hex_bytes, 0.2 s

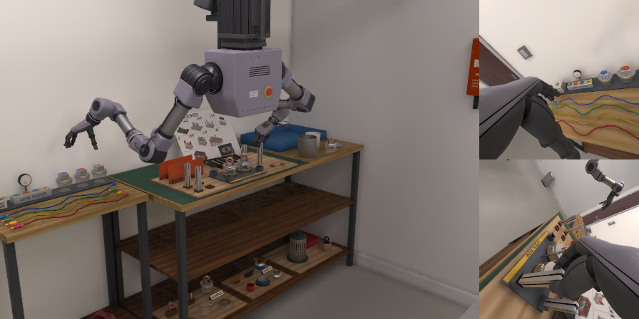R 117 720 2787, -28 92 27, -70 0 -72, 17, tips 15 30 124, 22 62 126, 5 62 125, -12 43 56, -28 40 51. L -696 570 2194, -7 99 10, 98 9 -18, 96, tips 15 12 123, 26 -105 124, 5 -106 125, -16 -106 122, -40 -102 103. Base. Camera 897, 0 28 96, 100 0 0

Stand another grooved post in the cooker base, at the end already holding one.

80680481880480080EFB1800800800800800800800800800800800800800800800800800800800800800000800800800800800800800800800800800800800800800800800800
